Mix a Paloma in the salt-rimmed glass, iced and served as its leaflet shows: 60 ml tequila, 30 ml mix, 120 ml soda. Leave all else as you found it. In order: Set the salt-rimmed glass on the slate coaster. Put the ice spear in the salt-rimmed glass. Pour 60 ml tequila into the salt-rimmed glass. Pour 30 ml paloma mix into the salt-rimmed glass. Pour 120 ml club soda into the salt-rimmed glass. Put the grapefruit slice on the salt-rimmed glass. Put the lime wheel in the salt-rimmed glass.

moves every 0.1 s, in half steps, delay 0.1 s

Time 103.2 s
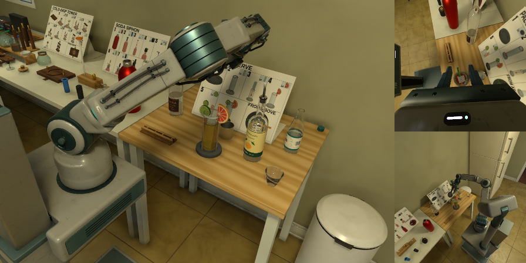C534 R521608501455579542569500572040e504553400

done
